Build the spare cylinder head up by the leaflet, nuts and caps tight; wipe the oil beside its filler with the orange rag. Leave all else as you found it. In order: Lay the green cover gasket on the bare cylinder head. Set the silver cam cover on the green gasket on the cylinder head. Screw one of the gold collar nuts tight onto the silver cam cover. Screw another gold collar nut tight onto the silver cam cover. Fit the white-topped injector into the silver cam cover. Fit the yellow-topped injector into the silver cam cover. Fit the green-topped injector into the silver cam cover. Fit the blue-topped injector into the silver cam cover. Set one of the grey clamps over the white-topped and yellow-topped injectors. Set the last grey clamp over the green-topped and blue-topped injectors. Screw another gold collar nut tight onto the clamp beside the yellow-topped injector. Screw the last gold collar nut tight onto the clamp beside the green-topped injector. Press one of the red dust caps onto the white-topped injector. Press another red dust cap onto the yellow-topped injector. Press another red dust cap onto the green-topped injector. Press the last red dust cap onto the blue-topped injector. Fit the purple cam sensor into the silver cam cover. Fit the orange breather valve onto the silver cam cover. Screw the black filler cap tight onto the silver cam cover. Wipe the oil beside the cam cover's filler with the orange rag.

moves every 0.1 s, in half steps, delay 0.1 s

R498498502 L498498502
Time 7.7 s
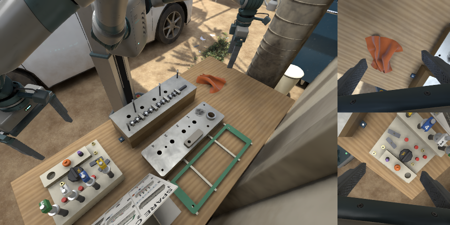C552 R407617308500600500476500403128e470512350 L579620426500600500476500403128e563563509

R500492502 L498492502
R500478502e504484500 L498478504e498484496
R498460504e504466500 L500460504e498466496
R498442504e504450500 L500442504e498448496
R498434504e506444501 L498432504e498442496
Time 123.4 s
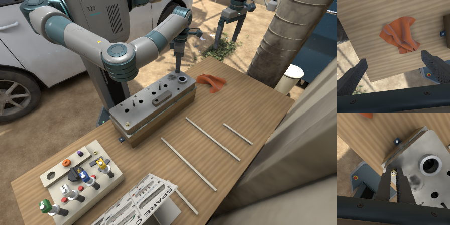C552 R512637422500600500469500405012e458578357 L576614453500600500417500445128e558561535

R496498500500644500500
R496498500498644500500
R496498500498644500500
R496498502498640500500
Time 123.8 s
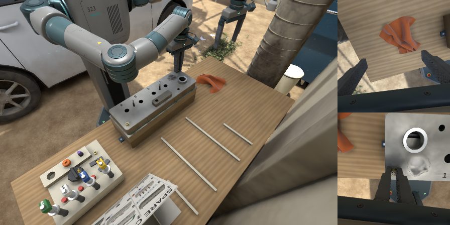C552 R512637422500600500410500457012e458580357 L576614453500600500417500445128e558561535

R496498502500608500500
R496498502500564500500
hold
hold
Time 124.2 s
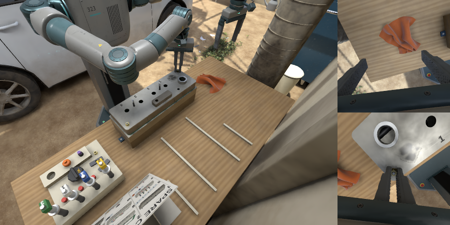C552 R512637422500600500401500512012e458581358 L576614453500600500417500445128e558561535

hold
hold
R498498502500500500510
R498498502500500500509
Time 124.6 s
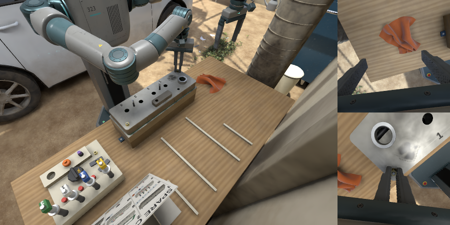C552 R512637422500600500401500513014e458581358 L576614453500600500417500445128e558561535

hold
hold
R496498498500484500500
R496498500500442500500
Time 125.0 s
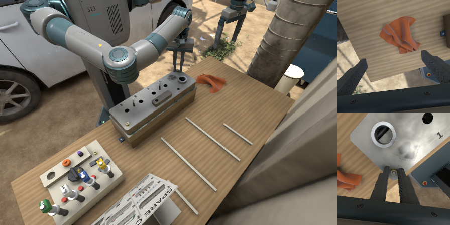C552 R512637422500600500401500512021e458581358 L576614453500600500417500445128e558561535

R496498500500400500500
R498498500500372500500
R498498500502360500500e500482498
R498498500502358500500
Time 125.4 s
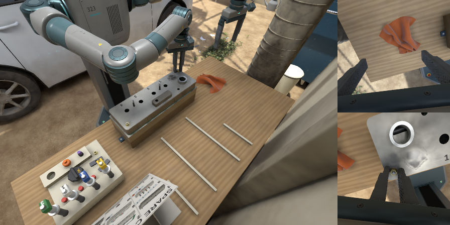C552 R512637422500600500412500452021e458580358 L576614453500600500417500445128e558561535

R496498500502356500500
R496498500500356500500
R496498500500356500500
R498498500500356500500
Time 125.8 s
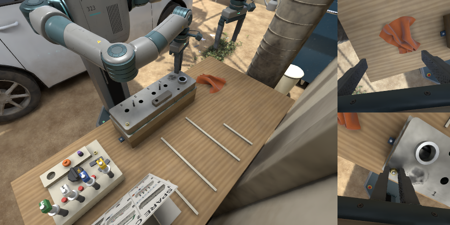C552 R512637422500600500474500404021e458578357 L576614453500600500417500445128e558561535

R498498500500358500500
R498498500502358500500
R496498500502356500500e500490500
R496498500502356500500
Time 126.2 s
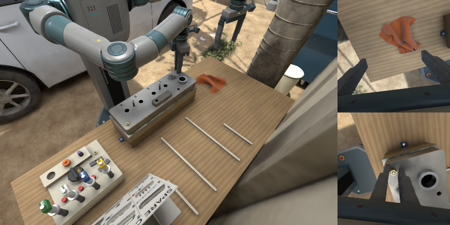C552 R512637422499600500551501414021e458577357 L576614453500600500417500445128e558561535

R496498500500356498500
R498498502500356498500
R498498500500356498500
R498496500500356500500
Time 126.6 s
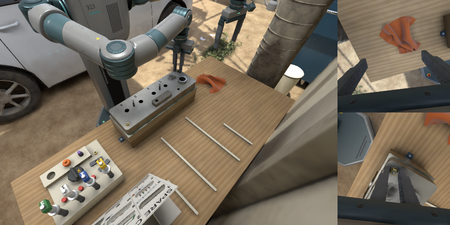C552 R512637422500600500597500478021e458575357 L576614453500600500417500445128e558560535

R496498500500358500500
R496498500500358500500
R496498500502356500500
R498498500502356500500
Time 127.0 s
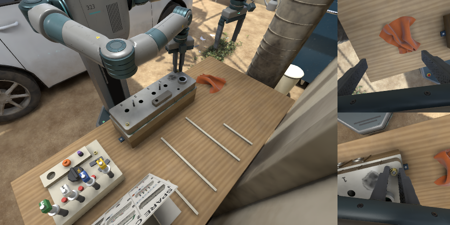C552 R512637422500600500584500554021e458574357 L576614453500600500417500445128e558560535

R498498500502356500500
R498498500500356500500e502492502
R498498502500356500500 Le500504498
R498498502500356498500e500492500
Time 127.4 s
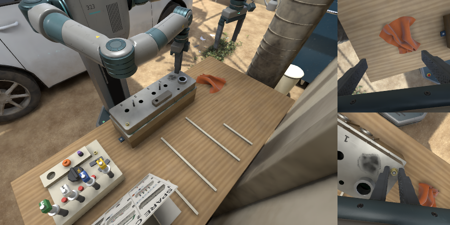C552 R512636422499600500518500598021e458573357 L576614453500600500417500445128e558560535

R498498502502374500500 Le500506498
R498496500502416500500e500496500
R496500500500458500500 Le503514492
hold
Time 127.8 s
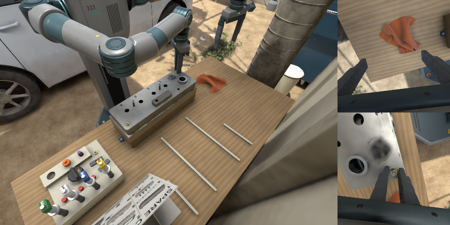C552 R512637422499600500464500593021e458573357 L576614453500600500417500445128e558560535

R496498500500496500479
hold
hold
hold
R498496500500516500500
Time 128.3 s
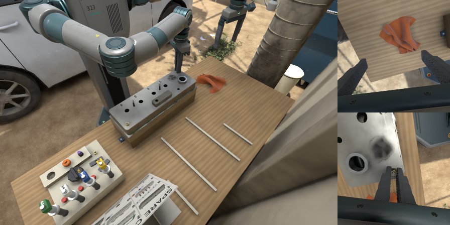C552 R512637422499600500462500592012e458573357 L576614453500600500417500445128e558561535

R498496500500558500500
R498498500500600500500
R498498500498628500500e502498502
R498498500498638500500
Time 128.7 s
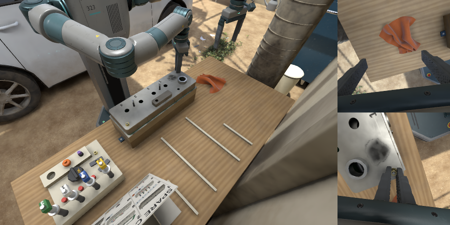C552 R512637422499600500495500600012e458574357 L576614453500600500417500445128e558561535

R498498500498642500500
R496496500498644500500
R496496500498644500500
R496498500498644500500
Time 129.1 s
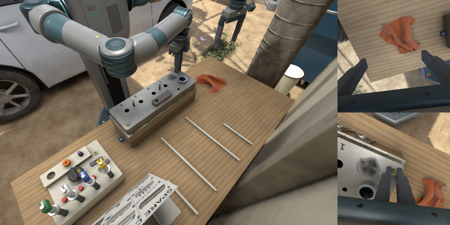C552 R512637422500600501568500574012e458574357 L576614453500600500417500445128e558561535

R496498500498644500500
R496498500498644500500
R496498500498644500500
R496498500498642500500e504500504
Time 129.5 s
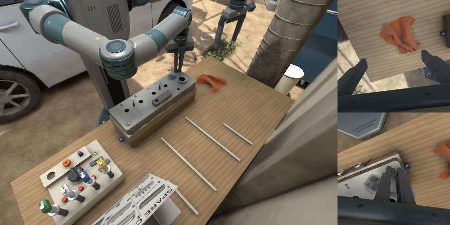C552 R512637422500600501600500502012e458576356 L576614453500600500417500445128e558561535

R496498500498642502500 Le500494498
R496498500498644502500
R496498500498644502500
R496496500498644500500
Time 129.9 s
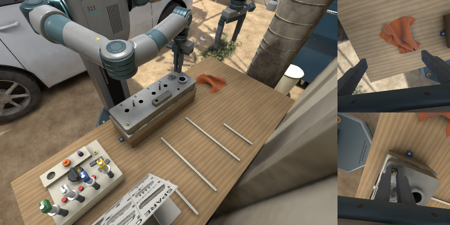C552 R512637422500600500571500430012e458576357 L576614453500600500417500445128e558560535

R496496500500644500500
R496496500500644500500
R496496500500644500500
R496496500498644500500
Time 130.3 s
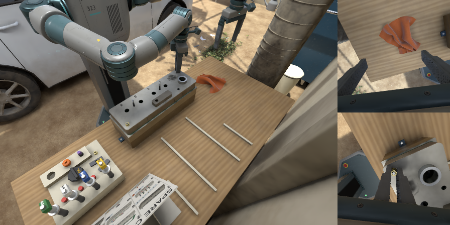C552 R512637422500600500498500400012e458578357 L576614453500600500417500445128e558560535

R496498500498644500500
R496498500498642500500
R496498500500642500500e502510504
R496498500500642500500
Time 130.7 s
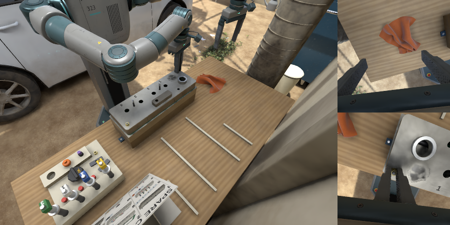C552 R512637422500600500427500432012e458580357 L576614453500600500417500445128e558560535

R496496500500644500500
R496496500498628500500
R496496500498586500500
hold
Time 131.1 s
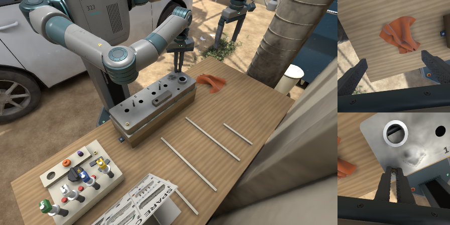C552 R512637422500600500400500501012e458582358 L576614453500600500417500445128e558560535

R498496500500516500500
hold
hold
R498496500500500500510
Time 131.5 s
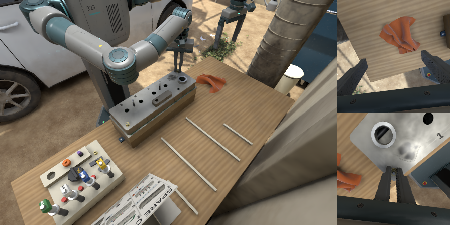C552 R512637422500600500401500513012e458582358 L576614453500600500417500445128e558560535

R496496500500500500509
R496498500500496500500
R496498502500464500500
R498498500500420500500
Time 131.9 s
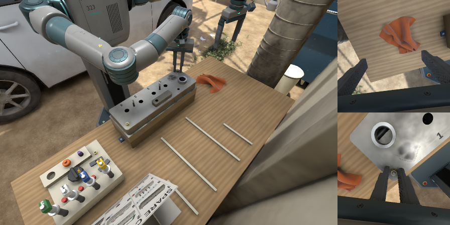C552 R512637422500600500401500512021e458582358 L576614453500600500417500445128e558560535

R498498500500382500500
R498498500500364500500e502486500
R496500502500358500500
R496498500500358500500
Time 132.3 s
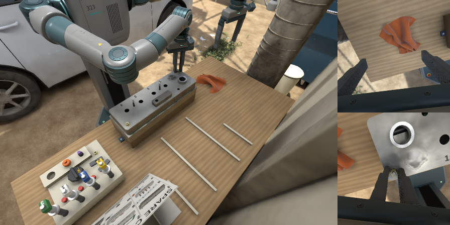C552 R512637422500600500412500452021e458580357 L576614453500600500417500445128e558560535

R496498500502356500500
R498498500502356500500
R498498500502356500500e502488500
R498498500500358500500
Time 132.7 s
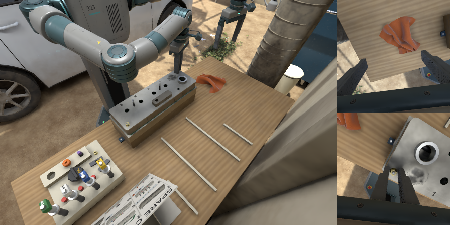C552 R512637422500600500474500403021e458578357 L576614453500600500417500445128e558560535

R496498500500358500500
R496498502500356500500
R496498502500356500500
R498498500500356500500
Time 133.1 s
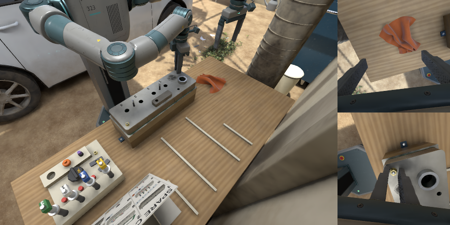C552 R512637422499600500551500414021e458577357 L576614453500600500417500445128e558560535

R498498500502356500500e500490500
R498498500502356500500
R496498500502356500500
R496498500500356498500
